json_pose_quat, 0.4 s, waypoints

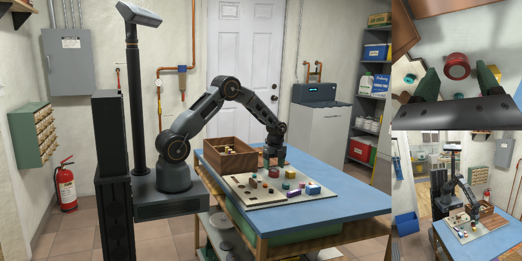R 562 80 61, 0 -1 -100, 100 1 0, 66. Base. Camera -107 -965 561, 25 93 -26, 96 -26 -1
{"arm": {"position": [0.562, 0.080, 0.061], "rotation": [0.003, 0.705, 0.709, -0.001], "gripper": 0.066}, "base": [0.000, 0.000, 0.000]}

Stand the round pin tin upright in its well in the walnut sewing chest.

{"arm": {"position": [0.562, 0.080, 0.035], "rotation": [-0.001, 0.704, 0.710, 0.000]}}
